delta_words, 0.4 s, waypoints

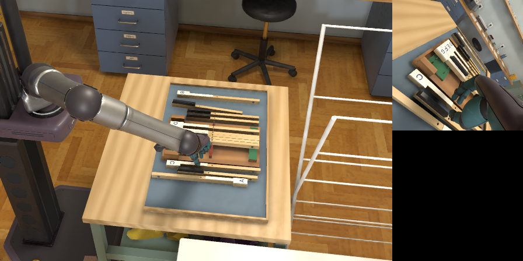R 36 1371 1189, 24 97 -2, 7 0 100, 18, tips 15 31 125, 24 64 126, 6 63 125, -10 40 66, -21 39 59. Base. Camera 1456, 1 72 70, 100 -2 0

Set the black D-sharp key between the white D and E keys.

R left 5 down 19 near 11 tipaway 0 open 1t500500500i500500500m500500500r500500500l500500500 B500500500
